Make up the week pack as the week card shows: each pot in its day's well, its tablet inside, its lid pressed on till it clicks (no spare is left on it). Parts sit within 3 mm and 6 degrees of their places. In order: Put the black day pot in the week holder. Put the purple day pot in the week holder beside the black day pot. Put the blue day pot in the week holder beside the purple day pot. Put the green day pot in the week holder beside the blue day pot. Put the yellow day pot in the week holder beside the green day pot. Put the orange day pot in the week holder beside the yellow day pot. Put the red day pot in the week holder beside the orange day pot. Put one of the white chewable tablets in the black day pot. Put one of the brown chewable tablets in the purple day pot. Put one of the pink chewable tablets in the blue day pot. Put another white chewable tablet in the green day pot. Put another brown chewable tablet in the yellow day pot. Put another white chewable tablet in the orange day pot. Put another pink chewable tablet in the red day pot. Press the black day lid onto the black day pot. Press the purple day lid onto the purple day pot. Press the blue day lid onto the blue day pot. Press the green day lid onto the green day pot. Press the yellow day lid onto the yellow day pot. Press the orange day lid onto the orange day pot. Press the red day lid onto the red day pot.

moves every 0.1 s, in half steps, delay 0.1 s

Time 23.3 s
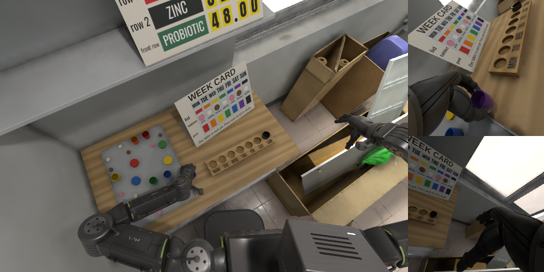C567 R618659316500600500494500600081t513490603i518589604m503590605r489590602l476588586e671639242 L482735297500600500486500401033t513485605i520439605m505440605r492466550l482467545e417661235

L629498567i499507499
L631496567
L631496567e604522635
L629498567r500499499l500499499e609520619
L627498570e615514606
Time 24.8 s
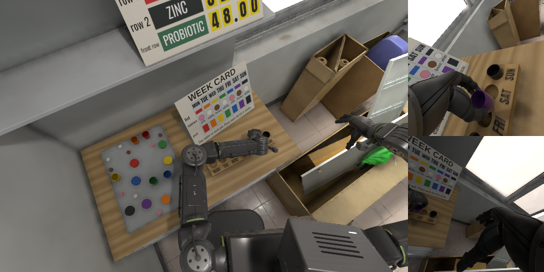C567 R618659315500600500494500600081t513490603i518589604m503590605r489590602l476588586e671640242 L561735341499600499486499401033t513485605i520439605m505440605r492464547l482465542e485672295

hold
hold
Lt501489498i499505499m500505499r499499499
hold
hold
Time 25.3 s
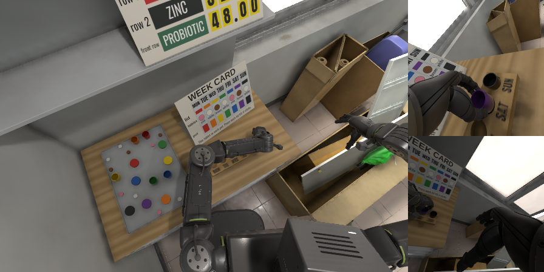C567 R618659315500600500494500600081t513490603i518589604m503590605r489590602l476588586e671639242 L565736344500600500485500401034t513485605i520439605m505440605r491464547l482465542e492673295

hold
hold
L496498499
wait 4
L496500499
L494502499
L495506497
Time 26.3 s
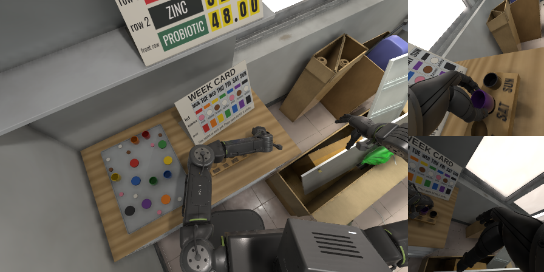C567 R618659315500600500494500600081t513490603i518589604m503590605r489590602l476588586e671640242 L565736344500600500485500401034t513485605i520438605m506439605r491464547l482465542e492673295

L497510496
L498512498
L498514498
L498514498
L499514496
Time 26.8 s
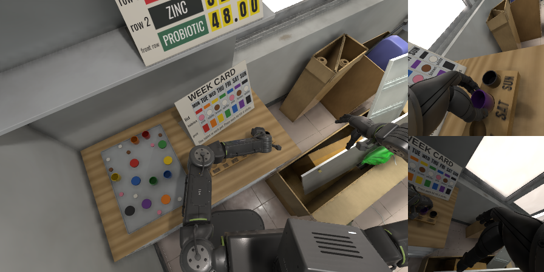C567 R618659315500600500494500600081t513490603i518589604m503590605r489590602l476588586e671640242 L564738344500600500485500401034t513485605i520438605m506439605r491464547l482465542e492675295

L499512496
L498508498
hold
L498500498
hold
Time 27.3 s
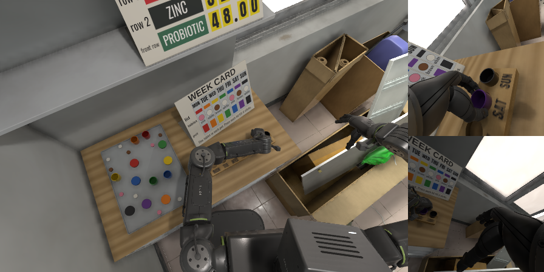C567 R618659315500600500494500600081t513490603i518589604m503590605r489590602l476588586e671640242 L565741344500600500485500401034t513485605i520438605m506439605r491464547l482465542e492676294

Lt499489498m499506498
hold
Lt499494499i500502500m500503499
L498498498t501500500i501500500m501500500
L498496498t500501500i500499500m501499500
Lt500502500i500498500m500498500
L498494498t500502500i499498500m500498500
L498492498t500503500i500497500m500497500
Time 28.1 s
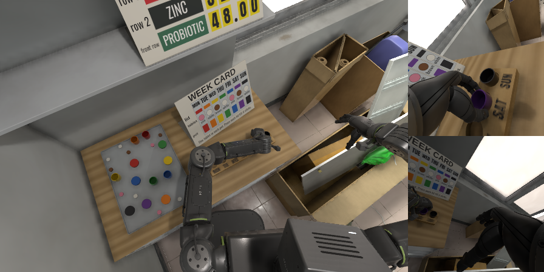C567 R618659315500600500494500600081t513490603i518589604m503590605r489590602l476588586e671640242 L565741344500600500485500401037t513487605i520437605m506438605r491464547l482465542e492676294

L498480498t500507500i500492500m500490500r500501503l500502502
L500462498t500508500i500490500m500489500l500502504
L489458494r500502506l500501503
L469470485r500500504l501500505e466478504
L441486475t499501500r500500503e437484499
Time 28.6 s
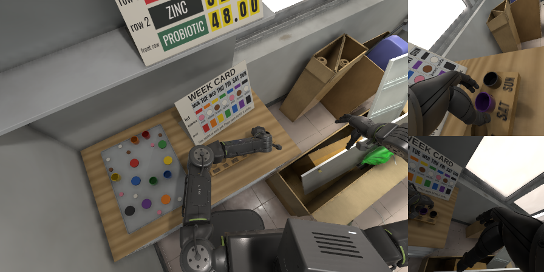C567 R618659315500600500494500600081t513490603i518589604m503590605r489590602l476588586e671640242 L564736344500600500485500401056t513495605i520427605m505427605r491465550l481467545e491674295

L415494466r500500502e416486494
L393498457
L376498452r500500501l500500501
L367500447r500500501
L365500446e372488453
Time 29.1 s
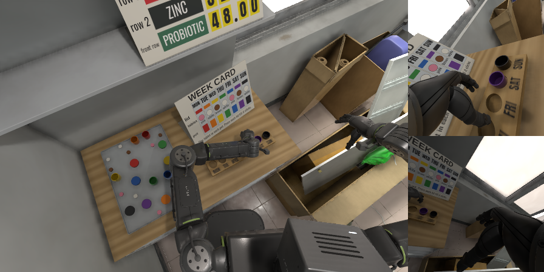C567 R618659315500600500494500600081t513490603i518589604m503590605r489590602l476588586e671640242 L547734337500600501485501401058t512496605i520426605m505426605r491465554l482467549e472671293

L363500444e377482444
L363500444498498500500r500501501e379480433
L363500446e381478423
L363500446
L363500444
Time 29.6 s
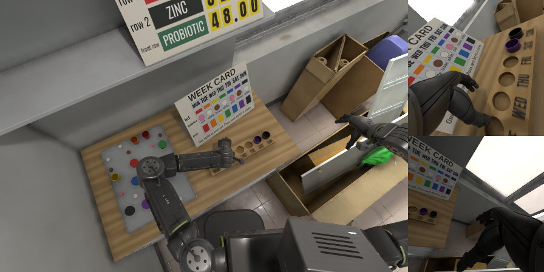C567 R618659315500600500494500600081t513490603i518589604m503590605r489590602l476588586e671640242 L519734326500600501486501401058t512496605i520426605m505426605r491466555l482467550e446668281

L363500444
L365500444
L365502444e418474374
L365502446e432472372
L365500446e443472366
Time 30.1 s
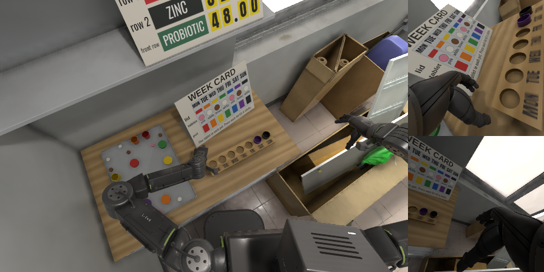C567 R618659315500600500494500600081t513490603i518589604m503590605r489590602l476588586e671640242 L491734315500600501486501401058t512496605i520426605m505426605r491466555l482467550e425664257

L365498446
L365500446
L372500449
L378500452
L398506459
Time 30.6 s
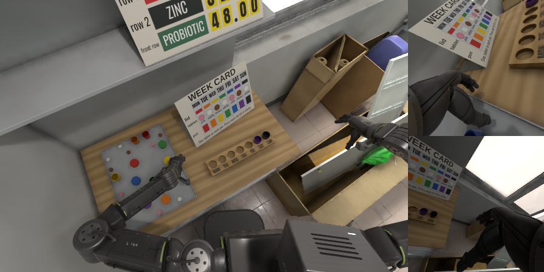C567 R618659315500600500494500600081t513490603i518589604m503590605r489590602l476588586e671640242 L463734304500600500486500401058t512496605i520426605m505426605r491466555l482467550e416659229

L419522467
L447528476
L471520487
hold
hold
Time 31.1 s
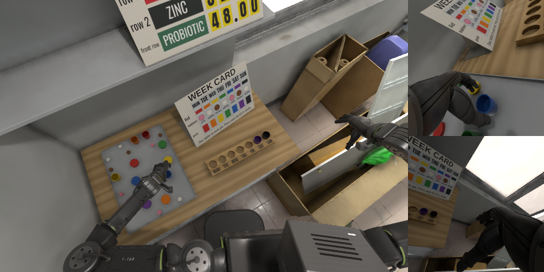C567 R618659315500600500494500600081t513490603i518589604m503590605r489590602l476588586e671639242 L447738298500600500486500401058t512496605i520426605m505426605r491466555l482467550e415657216

hold
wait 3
L504500499
hold
hold
hold
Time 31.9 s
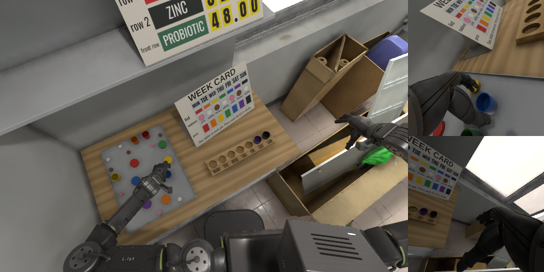C567 R618659315500600500494500600081t513490603i518589604m503590605r489590602l476588586e671639242 L447738298500600500486500401058t512496605i520426605m505426605r491466555l482467550e415657216

hold
L500516500t500495500i500505500m500506500
L502530500t500489500i500511500m500511500
L502532500t500489500i500512500m500512500
L500522498500498500500t500489500i500511500m500511500
Lt500497500i500506500m500505500
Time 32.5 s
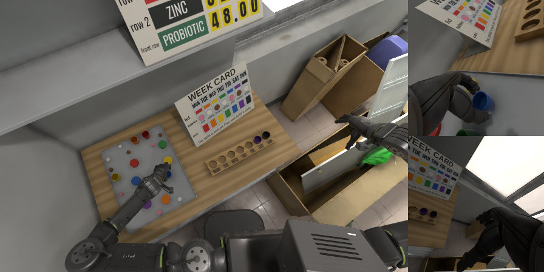C567 R618659315500600500494500600081t513490603i518589604m503590605r489590602l476588586e671639242 L447742298500600500486500401040t512488605i520435606m505435605r491466555l482467550e415658219

Li500501500m500501500
Lt501493499i499503499m500503499r500500499l500500499
L500500498t501486498i499505499m500505498r500500497l500500498
L500494500t501485497i499507499m500506498l501500498
L504484501t501484497i499509499m500508498l501500498
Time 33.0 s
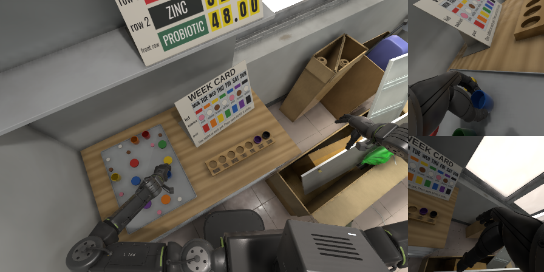C567 R618659315500600500494500600081t513490603i518589604m503590605r489590602l476588586e671639242 L447743298500600500487500401034t512485605i520438605m505439605r491466554l482467549e415658219

L519462507i499509498m500509498r500500498l501499498
L541444513r500500498
L571450523r500500498l500500498
L595470533500502500500
L614488539r500500498l500500498
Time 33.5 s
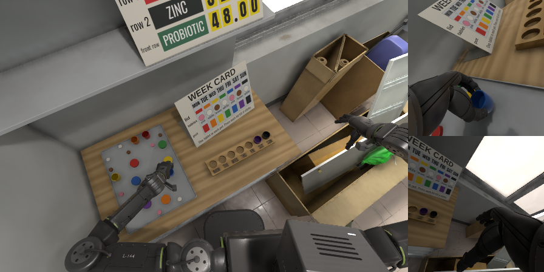C567 R618659315500600500494500600081t513490603i518589604m503590605r489590602l476588586e671639242 L453736300500600500487500401033t512485605i520439605m506439606r491466551l482466546e415658220

L625496546e519514627
L632498547
L634496546r500499498l500499499
L633496544
L636498546
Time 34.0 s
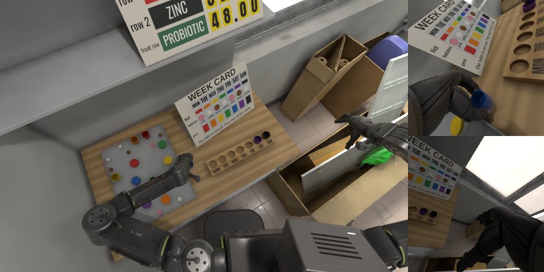C567 R618659315500600500494500600081t513490603i518589604m503590605r489590602l476588586e671639242 L478735310500600500486499401033t512485605i520439605m506439606r492466549l482466544e419661245

L636498546e579520631
L636498546
L636498546
L634498546
L634498546e611518593
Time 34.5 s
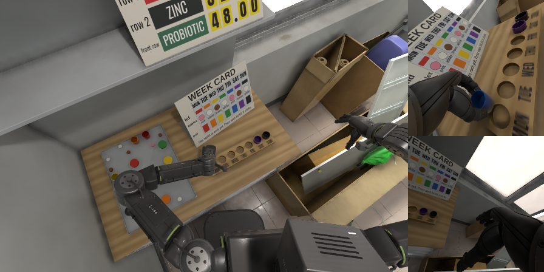C567 R618659315500600500494500600081t513490603i518589604m503590605r489590602l476588586e671639242 L506735320500600499486499401033t512485605i520439605m506439606r492465548l482465543e436666272

L633498544502502500500e618512584
L633498544
L631498545
L625498542
L612498540e610512536
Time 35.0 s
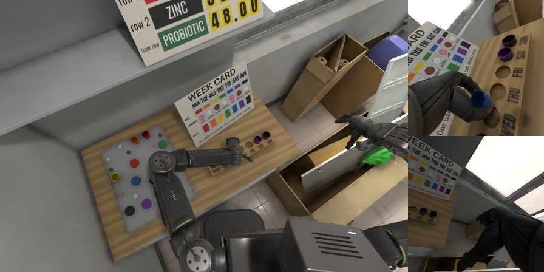C567 R618659315500600500494500600081t513490603i518589604m503590605r489590602l476588586e671640242 L535735330499600500486499401033t512485605i520439605m506439606r492465548l482465543e460669289

L589502532e591508525
L565506524
L537506512
hold
hold
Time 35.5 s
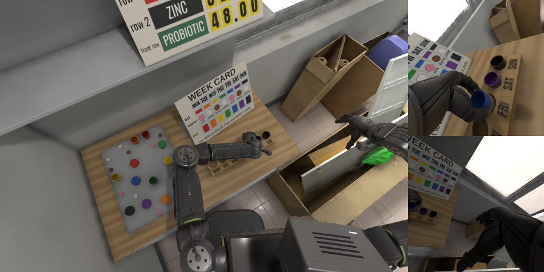C567 R618659315500600500494500600081t513490603i518589604m503590605r489590602l476588586e671639242 L553736337499600500486499401033t512485605i520439605m506439606r492465548l482465543e478672294

hold
hold
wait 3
L496498499
hold
L496498499
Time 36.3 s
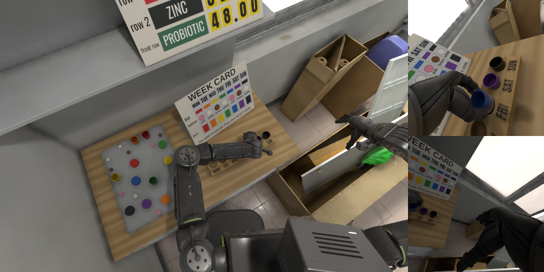C567 R618659315500600500494500600081t513490603i518589604m503590605r489590602l476588586e671640242 L553736337500600500486500401033t512485605i520439605m506439606r492465548l482465543e479672294

hold
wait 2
L497502496
L497504496
L497508496
L498512498
